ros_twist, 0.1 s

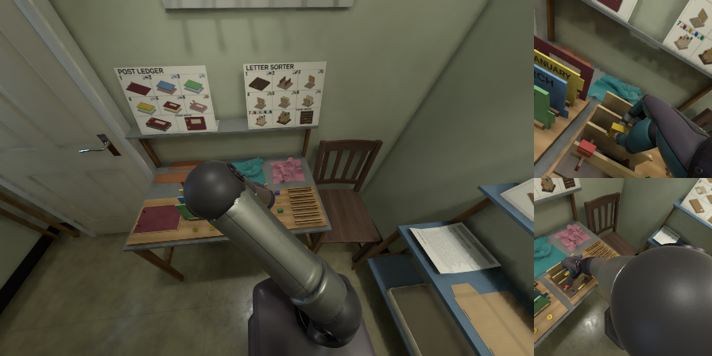R 529 185 165, 15 21 -97, 99 4 16, 2, tips 15 34 125, 16 57 126, 7 45 65, -10 42 57, -22 41 52. Base. Camera 20 148 867, 66 -6 -75, -9 -100 0

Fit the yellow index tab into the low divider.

twist: {linear: {x: -0.007, y: -0.005, z: -0.023}, angular: {x: 0.00, y: 0.00, z: 0.00}}
gripper: {position: 0.000}
thumb: {thumb_x: 0.000, thumb_y: 0.000, thumb_z: 0.000}
index: {index_x: 0.000, index_y: 0.000, index_z: 0.000}
middle: {middle_x: 0.000, middle_y: 0.000, middle_z: 0.000}
ring: {ring_x: 0.000, ring_y: 0.000, ring_z: 0.000}
little: {little_x: 0.000, little_y: 0.000, little_z: 0.000}
cmd_vel: {linear: {x: 0.000, y: 0.000}, angular: {z: 0.00}}
